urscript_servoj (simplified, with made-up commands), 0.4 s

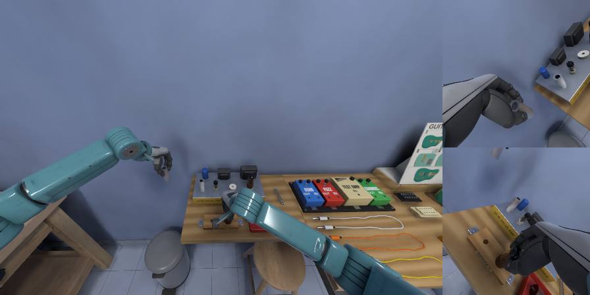R joints 39 18 -57 107 12 -85 49, 457 -37 73, -1 0 -100, 98 21 -1, 26, tips 15 26 125, 24 67 125, 7 66 126. L joints 67 44 -60 98 50 -73 36, 567 213 198, 0 0 -100, -98 21 0, 18, tips 15 -29 124, 24 -63 125, 7 -63 125. Torso joints 384. Base. Camera 132 -2 608, 82 -2 -57, -2 -100 0
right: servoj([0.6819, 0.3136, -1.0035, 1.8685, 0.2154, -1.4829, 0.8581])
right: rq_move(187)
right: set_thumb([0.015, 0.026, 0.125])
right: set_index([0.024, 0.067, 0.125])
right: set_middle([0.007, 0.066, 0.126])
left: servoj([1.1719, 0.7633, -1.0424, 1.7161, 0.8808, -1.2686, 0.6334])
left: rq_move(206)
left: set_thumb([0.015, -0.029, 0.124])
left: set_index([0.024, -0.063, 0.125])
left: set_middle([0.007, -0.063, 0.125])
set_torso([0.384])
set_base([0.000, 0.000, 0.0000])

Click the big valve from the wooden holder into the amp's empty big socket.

right: servoj([0.6816, 0.3141, -1.0035, 1.8688, 0.2155, -1.4820, 0.8582])
right: rq_move(231)
right: set_thumb([0.016, 0.036, 0.123])
right: set_index([0.024, 0.063, 0.125])
right: set_middle([0.007, 0.061, 0.124])
left: rq_move(245)
left: set_thumb([0.015, -0.039, 0.121])
left: set_index([0.023, -0.058, 0.124])
left: set_middle([0.007, -0.057, 0.123])
